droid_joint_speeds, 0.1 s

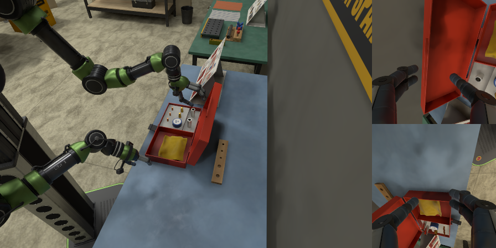R joints -36 -32 119 -53 -58 -87, 358 -132 133, 37 12 -92, -80 54 -25, 59, tips 0 -39 146, 12 37 146, -12 38 147. L joints -16 23 91 1 -108 -15, 665 23 283, 61 -37 -70, -60 37 -72, 62, tips 0 40 146, 12 -39 147, -12 -39 147. Torso joints 835. Base. Camera 393 -686 947, 20 65 -74, 95 -30 0

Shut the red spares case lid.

[0.00, 0.00, 0.00, 0.00, 0.00, 0.00, 0.52, 0.000, 0.000, 0.000, 0.000, 0.000, 0.000, 0.000, 0.000, 0.000, -0.02, 0.09, -0.19, 0.00, 0.09, 0.02, 0.51, 0.000, 0.000, 0.000, 0.000, 0.000, 0.000, 0.000, 0.000, 0.000, 0.000, 0.000, 0.000, 0.00]
